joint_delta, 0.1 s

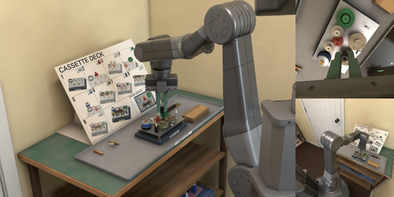R joints -37 22 84 0 74 -137, 455 218 905, -1 1 -100, -11 -99 -1, 12. Torso joints 277. Base. Camera -882 353 1531, 91 -6 -40, -8 -100 -4

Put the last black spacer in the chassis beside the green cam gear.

R557508491496501444495 B500500500
